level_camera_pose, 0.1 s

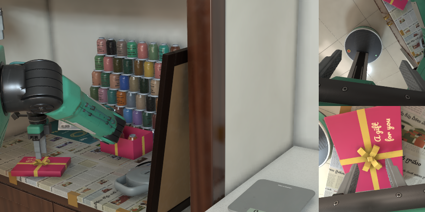R -467 710 1826, 0 100 -1, 11 1 99, 50. L -553 233 1594, 0 100 0, 99 0 13, 110. Camera 775, -1 28 96, 100 3 0
R383678706500600499511501599050 L362558649500600500599500513110

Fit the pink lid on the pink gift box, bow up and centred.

hold
